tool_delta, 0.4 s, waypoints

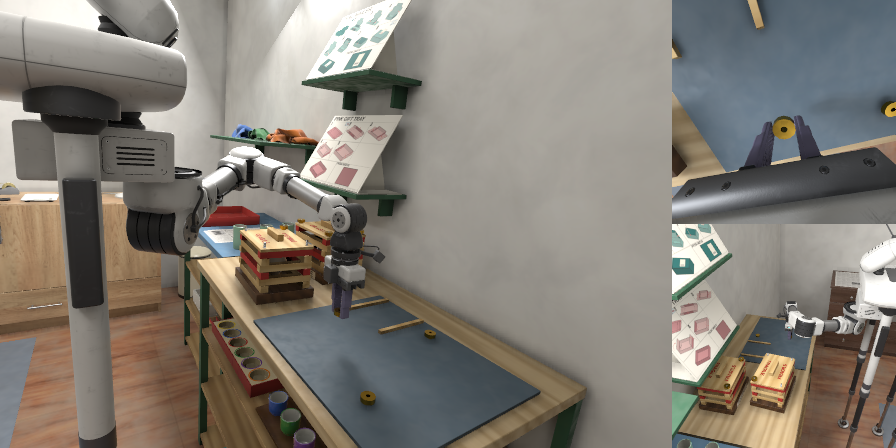R 46 389 828, 1 100 0, 50 0 -86, 29. Base. Camera 490, 2 21 98, 100 -9 0

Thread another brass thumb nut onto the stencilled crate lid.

R479420466500500430489 B499500500
